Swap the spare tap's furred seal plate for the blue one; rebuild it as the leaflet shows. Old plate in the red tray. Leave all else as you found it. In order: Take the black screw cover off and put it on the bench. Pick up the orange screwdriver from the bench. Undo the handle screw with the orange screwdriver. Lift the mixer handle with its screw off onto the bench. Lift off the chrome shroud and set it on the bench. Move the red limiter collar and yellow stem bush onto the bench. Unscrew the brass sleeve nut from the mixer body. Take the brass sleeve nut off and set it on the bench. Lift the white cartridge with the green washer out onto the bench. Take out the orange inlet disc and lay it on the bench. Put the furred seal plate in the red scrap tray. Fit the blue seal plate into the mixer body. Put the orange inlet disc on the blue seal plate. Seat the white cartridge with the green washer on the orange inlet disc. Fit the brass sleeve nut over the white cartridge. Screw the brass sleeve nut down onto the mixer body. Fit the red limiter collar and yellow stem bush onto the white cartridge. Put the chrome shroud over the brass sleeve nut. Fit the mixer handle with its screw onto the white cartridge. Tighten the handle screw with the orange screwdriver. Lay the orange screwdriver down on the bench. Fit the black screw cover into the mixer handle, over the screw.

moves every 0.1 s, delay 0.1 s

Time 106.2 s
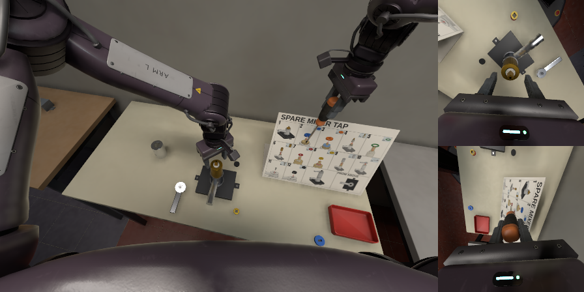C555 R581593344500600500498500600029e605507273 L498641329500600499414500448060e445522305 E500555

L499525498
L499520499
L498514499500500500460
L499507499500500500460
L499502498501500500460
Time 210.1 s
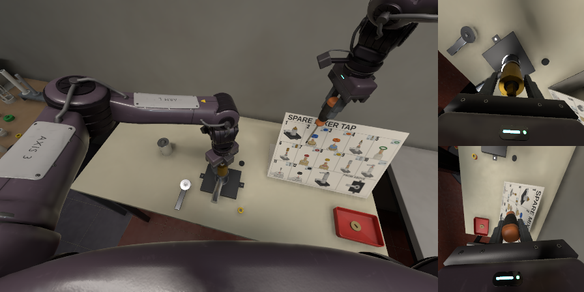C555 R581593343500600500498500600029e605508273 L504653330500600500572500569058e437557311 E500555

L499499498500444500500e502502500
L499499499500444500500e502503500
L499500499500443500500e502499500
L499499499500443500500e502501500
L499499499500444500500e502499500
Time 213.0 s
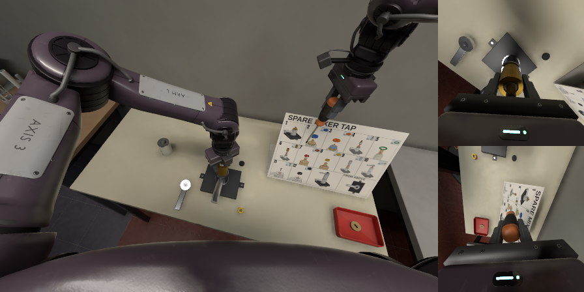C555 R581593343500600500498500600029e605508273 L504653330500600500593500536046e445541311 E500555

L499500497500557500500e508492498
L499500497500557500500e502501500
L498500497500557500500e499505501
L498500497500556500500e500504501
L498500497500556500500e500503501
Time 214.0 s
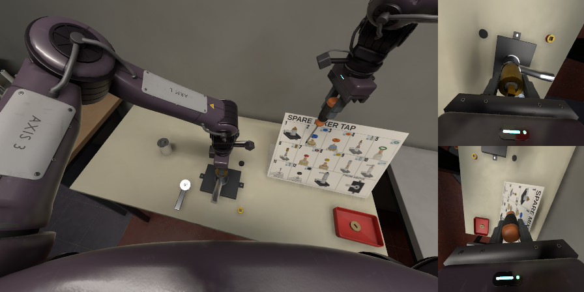C555 R581593343500600500498500600029e605508273 L504653330500600500477500403046e448536310 E500555

L497500498500557500500
L497500499500553500512
L498500499500532500500
L498500499500510500500
hold
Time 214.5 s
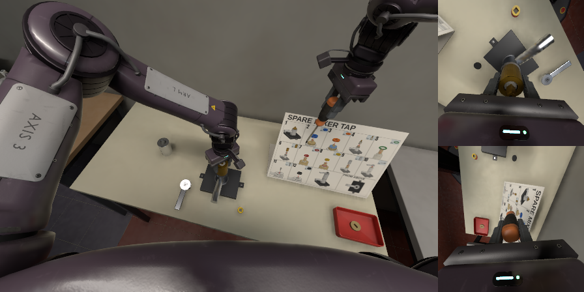C555 R581592344500600500498500600029e605507273 L504653330500600500413500451046e451532309 E500555

L498500499500500500500
hold
L499499499500496500500
L499498499500476500500
L500498499500455500500
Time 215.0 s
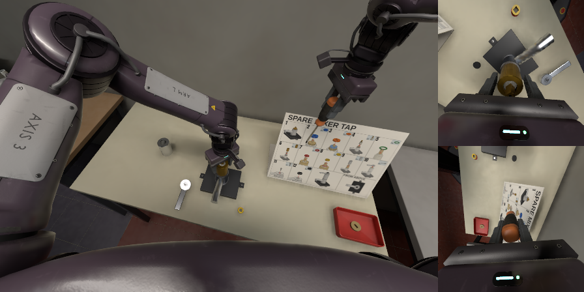C555 R581593344500600500498500600029e605507273 L504653330500600500416500445058e452532309 E500555

L499500499500445500500
L498500499500443500500
L498499499501443500500
L499499499501443500500
L499500498500444500500
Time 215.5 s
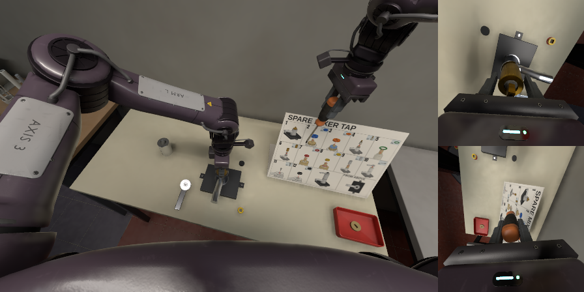C555 R581593344500600500498500600029e605507273 L504653330500600500506500400058e444541311 E500555

L499500498500444500500
L499499499500444500500
L499499499500444500500
L499500499500444500500
L499500499500443500500
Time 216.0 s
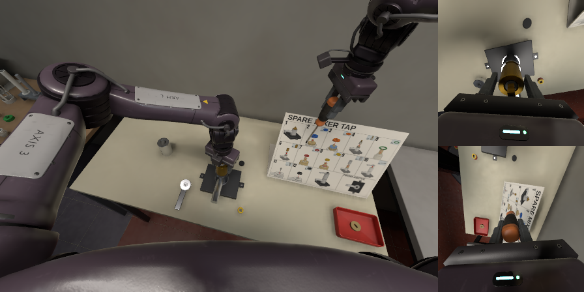C555 R581593344500600500498500600029e605508273 L504653330500600500591500458058e439552311 E500555

L499499499500443500500e497513499
L499499498500443500500e501506500
L500499498500444500500e502503500
L499499499500444500500e502499500
L499500499500444500500
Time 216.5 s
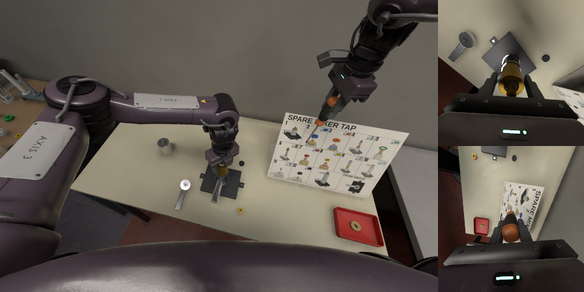C555 R581593344500600500498500600029e605508273 L504653330500600500580500560058e437557311 E500555

L499500499500443500500e502500500
L498500498500443500500e504500501
L499498499500444500500e504500501
L499499499500444500500e502499500
L499499499500444500500e502500500
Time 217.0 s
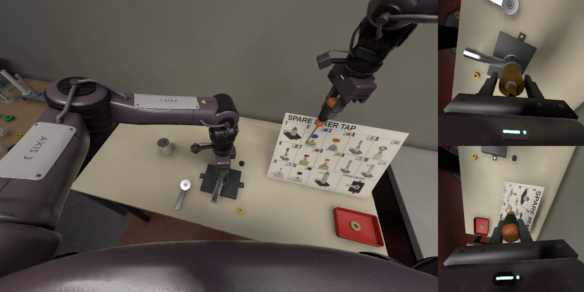C555 R581593343500600500498500600029e605508273 L504653330500600500484500599058e437558311 E500555

L499500499500443500500e502502500
L499500499500447500460e502501500
L499499499500468500460
L499499499500489500460
hold
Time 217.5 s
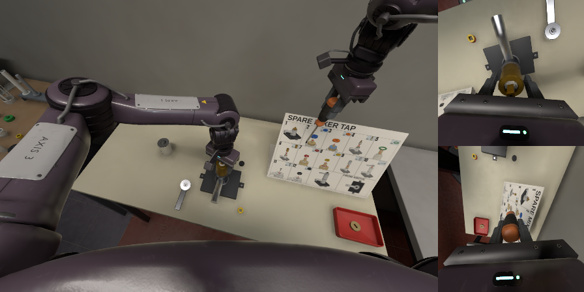C555 R581593344500600500498500600029e605508273 L504653330500600500416500555058e438558311 E500555

L499499499500500500460
L499499498500500500490
L499499498500500500490
L499499498500500500490
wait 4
L499499498500524500500
L499499498500548500500e505487501
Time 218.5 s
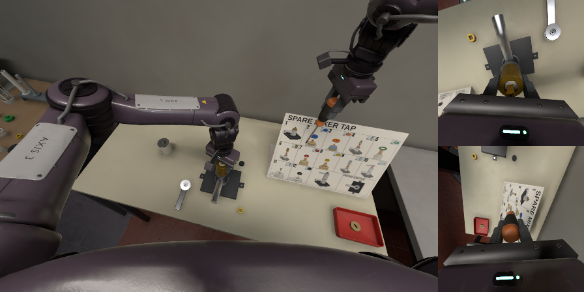C555 R581593343500600500498500600029e605508273 L504653330500600500416500554046e438558311 E500555

L499499498500556500500
L499499498500557500500e507484502
L499499498500557500500
L499499498500556500500e510482500
L499499498500556500500
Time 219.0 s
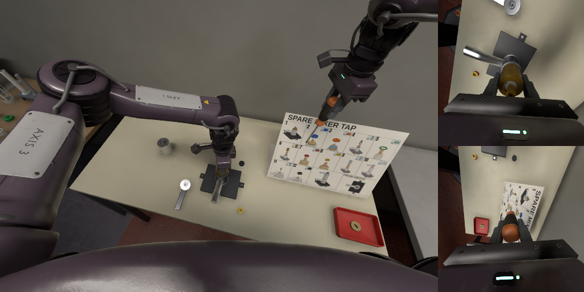C555 R581592343500600500498500600029e605507273 L504653330500600500502500600046e440550311 E500555

L499499498500557500500
L499499498500557500500
L499499498500557500500e513483498
L499499498500557500500
L499499498500556500500
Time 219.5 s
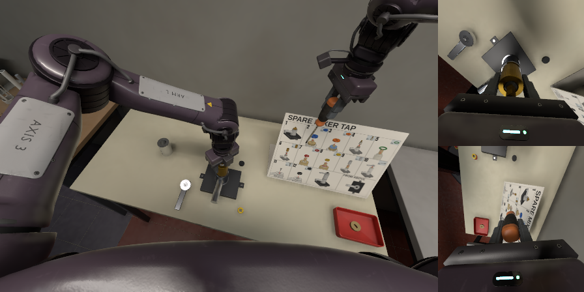C555 R581593343500600500498500600029e605508273 L504653330500600500589500545046e445540310 E500555

L499499498500556500500e505497499
L498499498500557500500e502501500
L498499498500557500500e502501500
L498499498500556500500e502501500
L498499498500556500500e501501500
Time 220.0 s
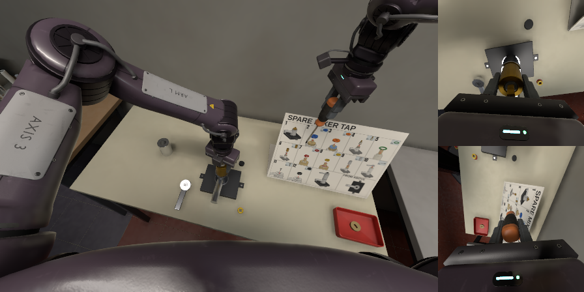C555 R581593343500600500498500600029e605508273 L504653330500600500582500442046e448537310 E500555

L498499498500557500500e502500500
L498499498500557500500e503501500
L498499498500557500500e500504501
L498499498500556500500e499504501
L498499498500556500500e501501500
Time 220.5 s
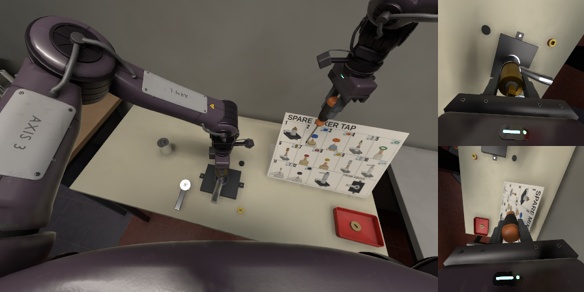C555 R581593343500600500498500600029e605507273 L504653330500600500487500401046e448537310 E500555

L498499498500557500500e502501500
L498499498500553500512
L498499498500532500500
L498499498500511500500
hold
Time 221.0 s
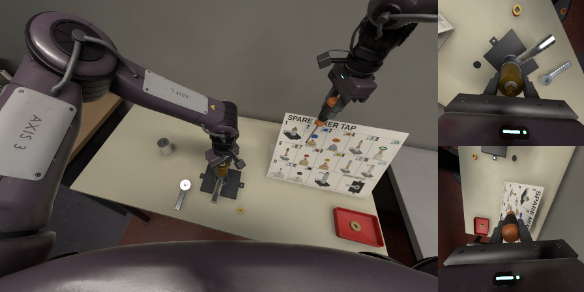C555 R581593343500600500498500600029e605508273 L504653330500600500413500450046e450535309 E500555

L499499500
hold
L499500499500495500500
L499499499500475500500
L499499499500455500500
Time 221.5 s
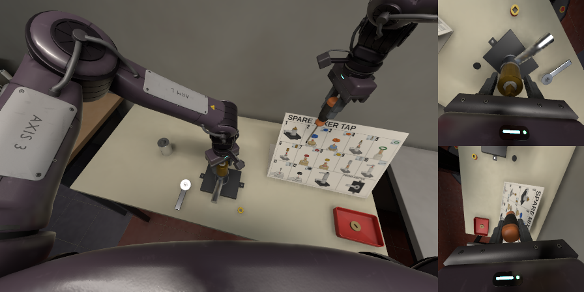C555 R581593344500600500498500600029e605508273 L504654330500600500414500450058e450535309 E500555

L499499499500445500500
L499499499500444500500
L499499499501443500500
L499500499501443500500
L499500499500444500500
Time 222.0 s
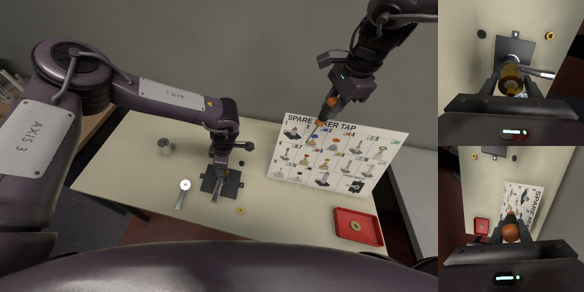C555 R581593344500600500498500600029e605508273 L504653330500600500495500400058e444544311 E500555

L499499499500444500500
L499499499500443500500
L499500499500443500500
L499500498501444500500e496514499
L499499498501444500500
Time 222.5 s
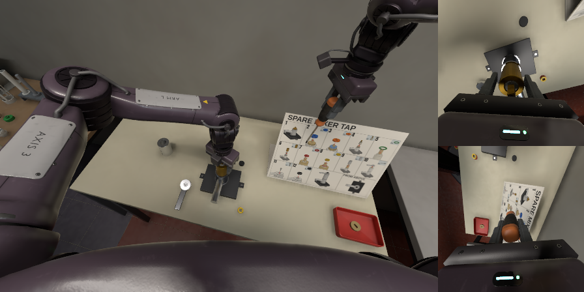C555 R581593344500600500498500600029e605508273 L504653330500600499586500449058e439554311 E500555

L499499499500444500500e498509499
L499500499500444500500e502503500
L499499499500443500500e502499500
L499499499500443500500e502502500
L499500499500443500500e502501500
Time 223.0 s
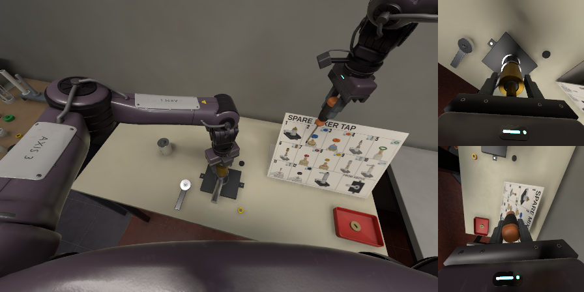C555 R581593344500600500498500600029e605508273 L504654330500600500586500551058e438558311 E500555

L499499498500443500500e502503500
L499499499500444500500e502500500
L498500499500444500500e501499500
L499499499500443500500e501499500
L499499499500443500500e502503500
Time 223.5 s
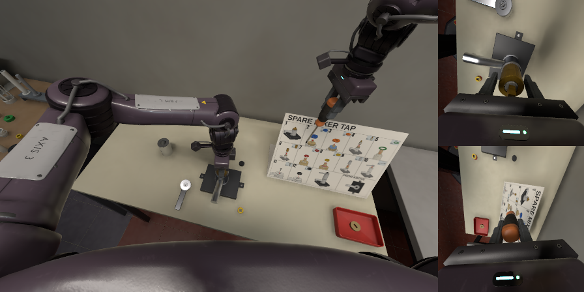C555 R581593343500600500498500600029e605508273 L504654330500600500495500600058e438558311 E500555

L499499499500444500500e502501500
L499499498500448500460e502500500
L499499498500468500460
L499500499500489500460
hold
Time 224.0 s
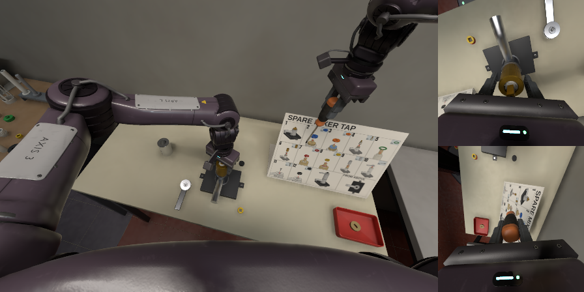C555 R581593344500600500498500600029e605508273 L504653330500600500417500556058e438559311 E500555

hold
L499499498500500500460
L499499499500500500490
L499499498500500500490
L499499498500500500490
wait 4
L499499498500524500500e504492501
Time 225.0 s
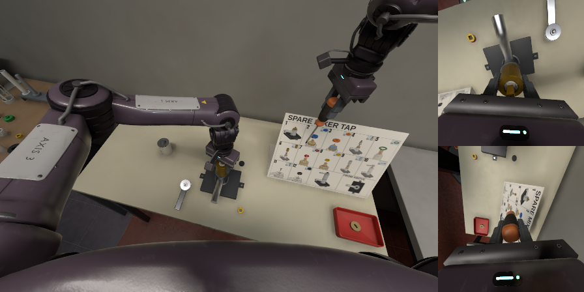C555 R581593343500600500498500600029e605508273 L504654330500600500416500554045e438559311 E500555

L499499498500548500500
L499499498500556500500e507485501
L499499498500557500500
L499499498500557500500e508483501
L499499498500556500500
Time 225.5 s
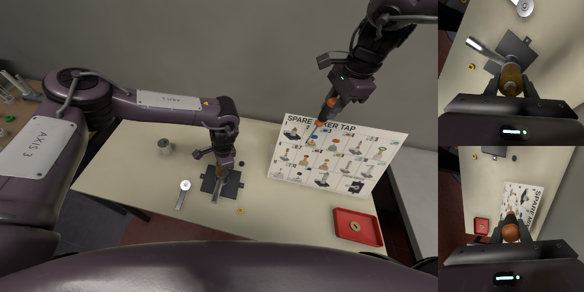C555 R581593343500600500498500600029e605508273 L504654330500600500480500598045e440553311 E500555

L499499498500557500500e511482499
L499499498500557500500
L499499498500557500500
L499499498500557500500
L499499498500556500500e513483498
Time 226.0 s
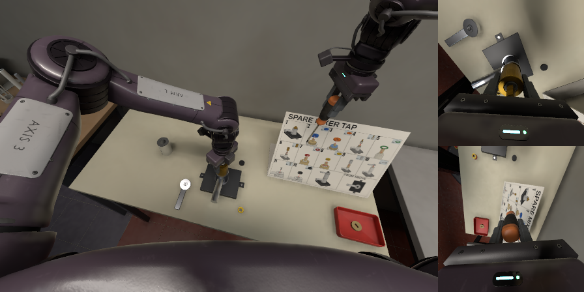C555 R581591343500600500498500600029e605507272 L504652330500600500577500563045e444541311 E500555

L499499498500556500500e512487498
L499499498500557500500e507495499
L498499498500557500500e502500500
L498499498500556500500e502500500
L498499498500556500500e501502500
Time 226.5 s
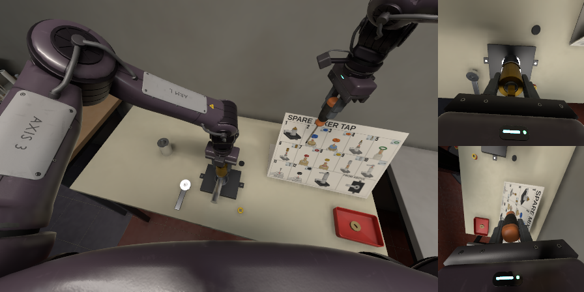C555 R581593343500600500498500600029e605508273 L504654330500600500592500462045e448537310 E500555

L498499498500557500500e502502500
L498499498500557500500e502500500
L498499498500557500500e502500500
L498499498500556500500e500504501
L498499498500556500500e499504501
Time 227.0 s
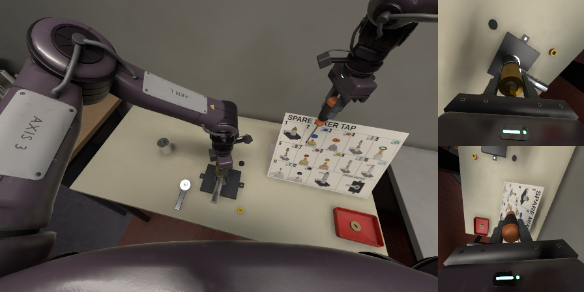C555 R581593343500600500498500600029e605507273 L504654330500600500509500400045e448536309 E500555

L498499498500557500500e501501500
L498499498500557500500e502501500
L498499498500552500512
L498499498500532500500
L498499498500511500500
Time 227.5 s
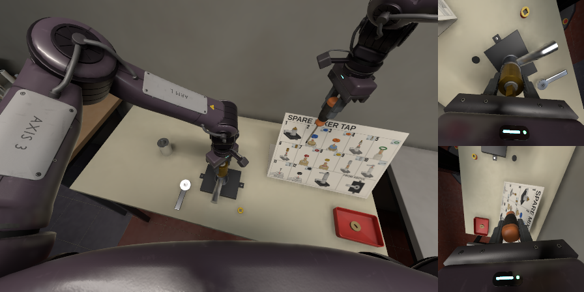C555 R581593343500600500498500600029e605507273 L504654330500600500418500443045e449536309 E500555

hold
hold
hold
L500499500500496500500
L500499500500476500500
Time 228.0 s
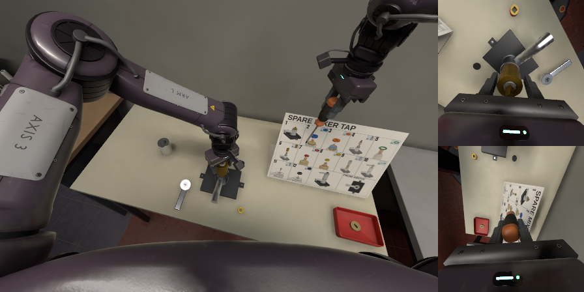C555 R581593344500600500498500600029e605508273 L504654330500600500412500452057e450535309 E500555

L499499499500454500500
L498500498500445500500
L498500499500444500500
L499499499501444500500
L499499499501443500500
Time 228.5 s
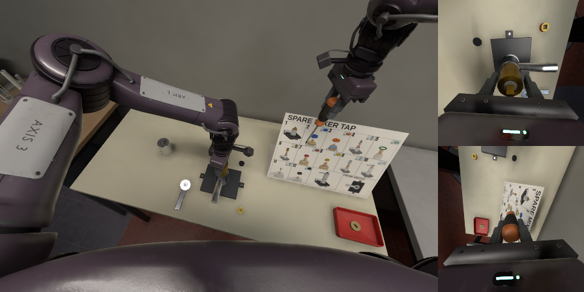C555 R581593344500600500498500600029e605508273 L504654330500600499473499404057e445542311 E500555

L499500499500443500500
L499500499500444500500
L499499499500444500500
L499499499500443500500
L499499498500443500500e496514499
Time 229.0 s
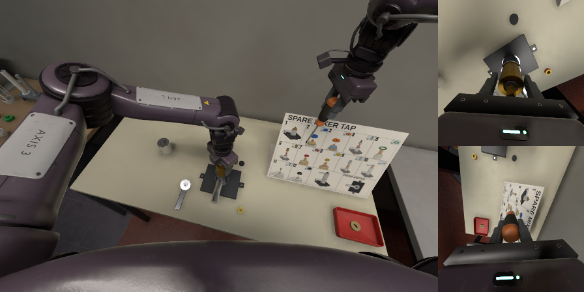C555 R581593344500600500498500600029e605508273 L504654330500600499572500431057e439553311 E500555

L499499498501444500500
L499500499500444500500e501509500
L499500499500443500500e502504500
L499499499500444500500e504500501
L499499499500444500500e502502500
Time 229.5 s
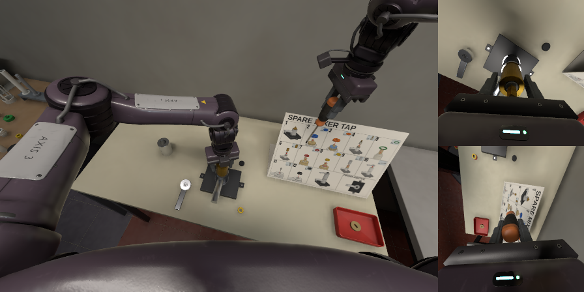C555 R581593343500600500498500600029e605508273 L504654330500600500595500532057e438558311 E500555

L499499499500443500500e502501500
L499500498500443500500e502502500
L499499499500444500500e504500501
L499499499500444500500e501500500
L499499499500443500500e502501500
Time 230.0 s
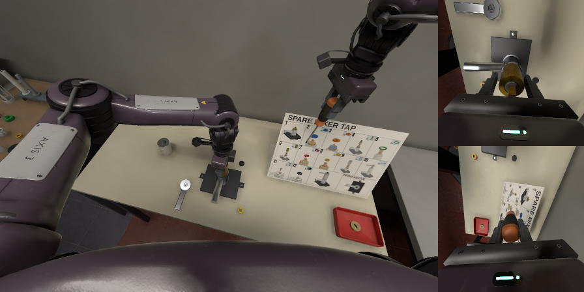C555 R581593343500600500498500600029e605508273 L504654330500600500516500599057e438558311 E500555

L499499498500443500500e502502500
L499499499500444500500e502501500
L499500499500448500460e502501500
L499499499500467500460
L499499498500489500460
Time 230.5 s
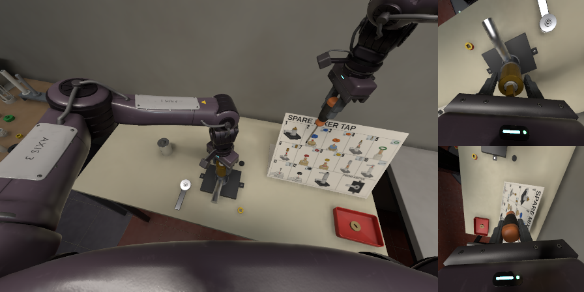C555 R581593344500600500498500600029e605508273 L504654330500600500422500563057e438559311 E500555

L499499499500499500460
L499500499500500500490
L499500499500500500490
L499500499500500500490
hold
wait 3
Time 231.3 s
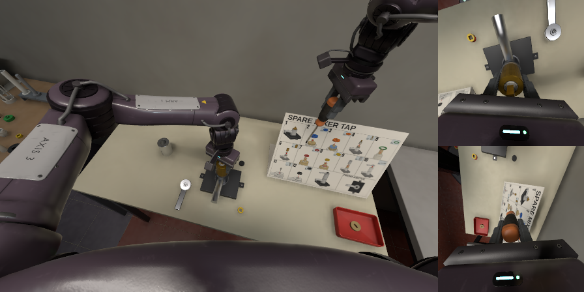C555 R581593344500600500498500600029e605508273 L504654330500600500416500554046e438559311 E500555

L499500498500524500500e504492501
L499500498500548500500
L499500498500556500500
L499500498500557500500e508484501
L499500498500557500500
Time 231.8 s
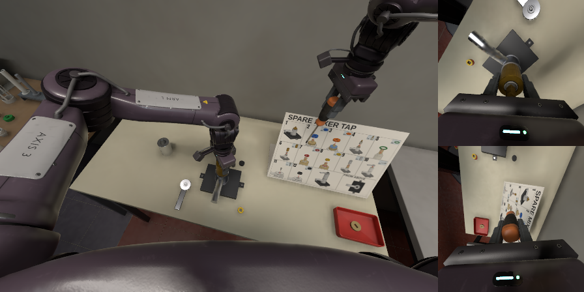C555 R581592344500600500498500600029e605507273 L504653330500600500469500595046e439554311 E500555

L499500498500557500500
L499500498500557500500e509483500
L499500498500557500500
L499500498500556500500
L499500498500556500500e512484498
